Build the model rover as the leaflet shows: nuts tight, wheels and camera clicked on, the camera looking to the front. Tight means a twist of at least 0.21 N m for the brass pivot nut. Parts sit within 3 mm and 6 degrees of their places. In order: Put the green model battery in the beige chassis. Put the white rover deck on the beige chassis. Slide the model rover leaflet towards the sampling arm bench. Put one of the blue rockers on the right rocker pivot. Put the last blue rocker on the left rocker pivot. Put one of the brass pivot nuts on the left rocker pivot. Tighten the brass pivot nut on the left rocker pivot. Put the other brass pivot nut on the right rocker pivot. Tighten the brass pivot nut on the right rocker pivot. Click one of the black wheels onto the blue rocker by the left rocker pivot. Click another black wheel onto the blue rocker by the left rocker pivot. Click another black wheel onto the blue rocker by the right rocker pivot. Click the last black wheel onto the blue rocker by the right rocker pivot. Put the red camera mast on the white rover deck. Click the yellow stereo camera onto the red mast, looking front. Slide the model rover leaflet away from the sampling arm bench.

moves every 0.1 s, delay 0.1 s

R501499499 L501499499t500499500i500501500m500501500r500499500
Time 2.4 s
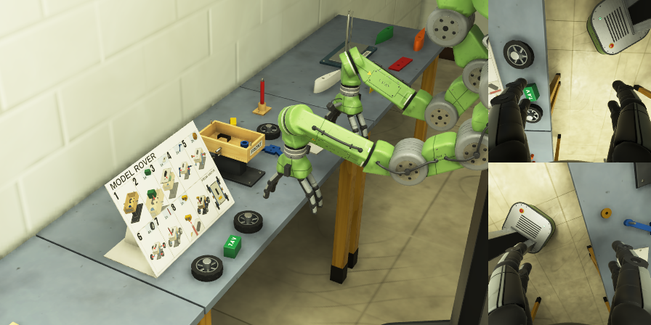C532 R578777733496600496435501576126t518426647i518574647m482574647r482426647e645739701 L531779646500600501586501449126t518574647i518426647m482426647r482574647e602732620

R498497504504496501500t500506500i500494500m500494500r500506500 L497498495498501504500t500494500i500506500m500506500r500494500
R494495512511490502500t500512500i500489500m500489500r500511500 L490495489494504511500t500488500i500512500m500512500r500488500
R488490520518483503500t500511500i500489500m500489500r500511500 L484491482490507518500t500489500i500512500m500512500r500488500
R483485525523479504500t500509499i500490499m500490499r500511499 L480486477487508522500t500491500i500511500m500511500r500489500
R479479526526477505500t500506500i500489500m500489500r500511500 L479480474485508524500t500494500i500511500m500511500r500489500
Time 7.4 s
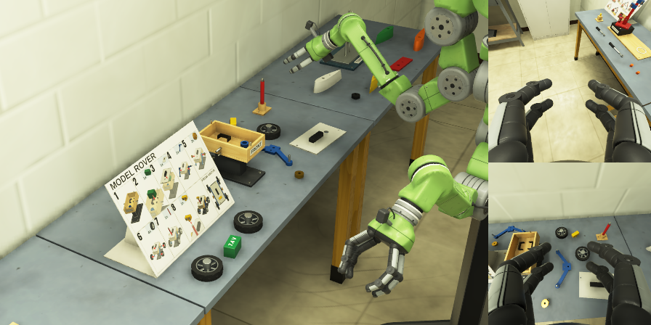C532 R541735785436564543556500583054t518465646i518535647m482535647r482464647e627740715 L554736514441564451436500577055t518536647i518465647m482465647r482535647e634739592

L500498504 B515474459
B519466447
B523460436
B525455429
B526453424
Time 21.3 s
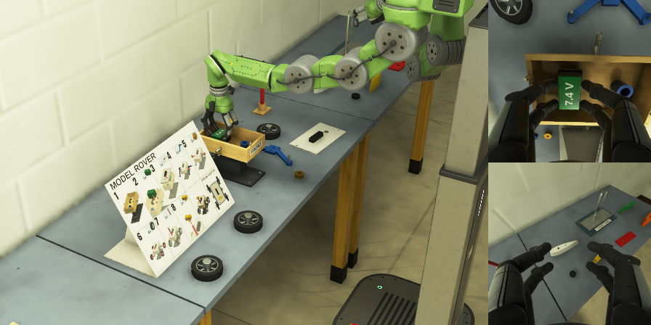C532 R614736887471564571592500538054t518465646i518535647m482535647r482464647e648740781 L477788758501600503585501448035t518525646i518474646m482474646r482525646e542716716

R500501497500499499500t500502500i500497500m500497500r500503500 L502497499i500499500m500499500r500502500
R494509487497492496500t500505500i500495500m500495500r500505500 L502488499t500502500i500499500m500499500
R486519476494484492500i500495500m500495500 L501477498500498500500
R479528465492475490500t500505500i500495500m500495500r500505500 L499465492501490503500
R476533458491470488500i500494499m500494499r500506499 L497457484502481507500m500499500
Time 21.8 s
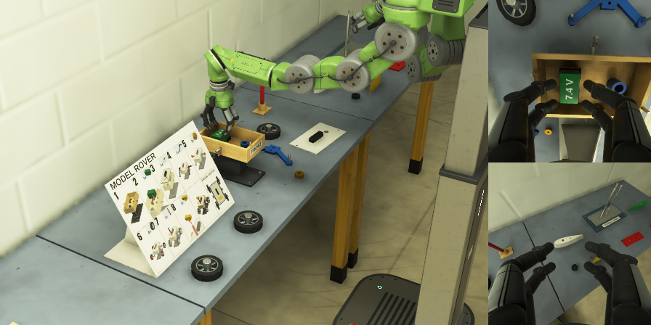C532 R610742880466570562585496552046t518469646i518531647m482531647r482469647e648740779 L477782758500600503587502450040t518528646i518472646m482472646r482528646e543716716

R474536455491467489500t500515496i500478494m500478494r500522494 L494455473504473511500
R473537454491465491500t500503499i500495499m500495499r500505499 L491456466505468513500e517512480
R473538455491464493500t500498501i500504501m500504501r500496501 L490459462507465513500e516512479
R473538455492463495500i500511503m500511503e498503500 L488460460509465513500e514509480
R472539456492463498500e497506502 L487463459512465512500e513508479
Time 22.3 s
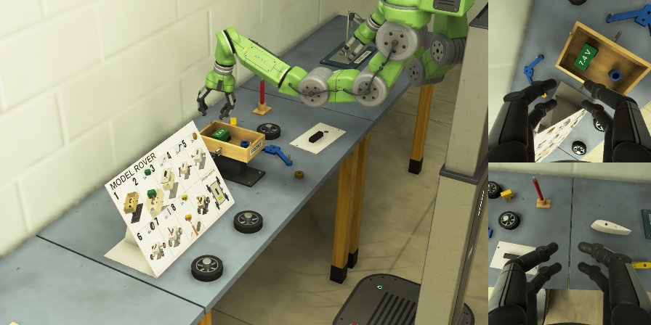C532 R595761857452584526540495592033t518474646i518523646m482523646r482476646e649740775 L472759743476597507597524501040t518529646i518472646m482472646r482528646e552721706

R472539456493463500500e497506503 L487466457513466512500e511508479
R472538456493464503500e496505504 L486470455515467512500e511509479
R472538455493464505500e497502503 L485475452516468513500e511512478
R473538455494464508500e496498504 L484484449518469512500e512515477
R473539455494464510500 L484493447520470512500
